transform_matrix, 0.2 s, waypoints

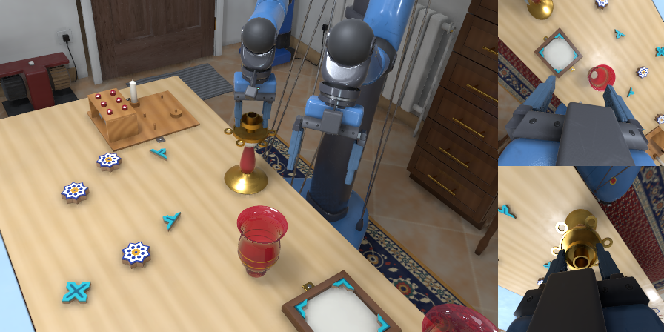R 409 142 195, 0 0 -100, -87 50 0, 56. L 485 464 314, 26 22 -94, 64 -77 0, 94. Base. Camera 972 897 843, -46 -61 -64, -83 55 7
right matrix: -0.499 -0.867 -0.002 0.409 -0.867 0.499 -0.001 0.142 0.002 0.001 -1.000 0.195; gripper: 0.056
left matrix: 0.718 0.643 0.264 0.485 0.604 -0.766 0.222 0.464 0.345 0.000 -0.939 0.314; gripper: 0.094
base: 0.000 0.000 0.000

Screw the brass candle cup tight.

right gripper: 0.071
left matrix: 0.719 0.643 0.264 0.485 0.604 -0.766 0.222 0.464 0.345 0.000 -0.939 0.314
